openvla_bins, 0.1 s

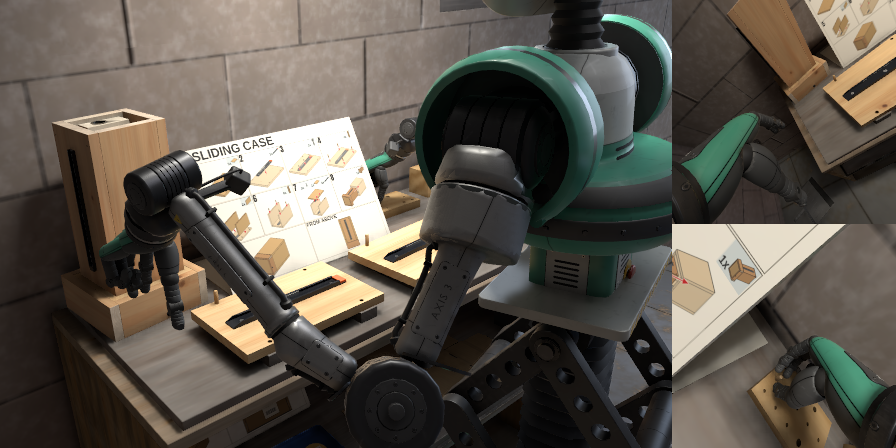R 90 -58 1640, 2 92 39, -91 -15 40, 13, tips 15 33 124, 24 61 125, 6 61 125, -10 40 66, -22 39 59. L -232 102 846, 2 92 39, 64 28 -72, 96, tips 15 12 123, 24 -105 124, 7 -106 126, -10 -40 66, -21 -39 59. Base. Camera 1454, -3 -92 -38

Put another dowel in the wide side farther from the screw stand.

128 128 128 128 128 128 36 128 128 128 128 128 128 128 128 128 128 128 128 128 128 128 128 128 128 128 128 128 255 128 128 128 128 128 128 128 128 128 128 128 128 128 128 128 128 128 128
